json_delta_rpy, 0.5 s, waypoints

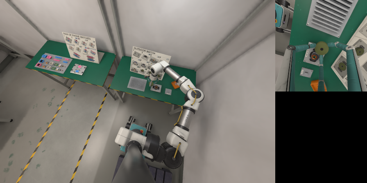R 614 37 815, 0 0 -100, 100 -6 0, 45, tips 0 -27 198, 27 16 199, -25 15 199. Camera 130 16 1763, 33 13 -93, 35 -94 0

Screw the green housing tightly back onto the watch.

{"arm": {"position": {"x": -5.4, "y": -70.5, "z": -10.0}, "rotation": {"roll": -0.3, "pitch": 0.2, "yaw": 34.0}, "grip": 0.17, "thumb": {"thumb_x": 0.0, "thumb_y": 20.0, "thumb_z": -5.0}, "index": {"index_x": -29.0, "index_y": -17.0, "index_z": -10.0}, "middle": {"middle_x": 26.9, "middle_y": -16.9, "middle_z": -10.5}}}
